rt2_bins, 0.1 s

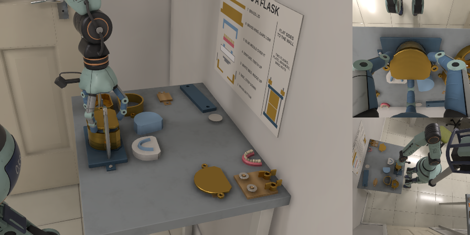R 288 53 90, 0 0 -100, 47 88 0, 79, tips 0 -50 146, 41 23 146, -40 22 146. Base. Camera 245 -788 605, 24 82 -53, 96 -27 3

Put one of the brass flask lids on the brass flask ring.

0 128 128 126 128 128 128 140 128 128 128 128 128 128 128 128 128 128 128 128
